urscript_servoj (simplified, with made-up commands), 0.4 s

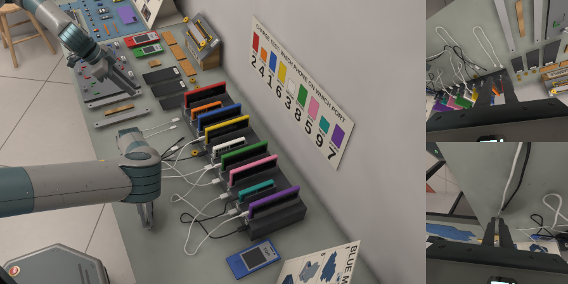R joints 76 7 -120 89 -101 102 6, 494 -156 42, -9 -68 -72, 99 -12 -1, 11. L joints 80 61 -97 128 -132 64 -117, 589 268 210, 51 -14 -85, 26 97 0, 26. Torso joints 841. Base. Camera 435 -801 1122, 26 60 -75, 92 -40 0
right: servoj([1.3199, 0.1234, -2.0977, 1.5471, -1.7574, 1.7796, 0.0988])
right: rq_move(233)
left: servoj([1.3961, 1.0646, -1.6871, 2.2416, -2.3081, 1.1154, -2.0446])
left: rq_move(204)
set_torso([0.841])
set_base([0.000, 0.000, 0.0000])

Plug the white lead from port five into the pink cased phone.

right: servoj([1.4324, 0.3293, -1.9898, 1.8020, -1.7670, 1.6193, -0.0500])
right: rq_move(255)
left: servoj([1.3950, 1.0648, -1.6874, 2.2411, -2.3096, 1.1144, -2.0445])
set_base([0.000, 0.000, -0.0001])
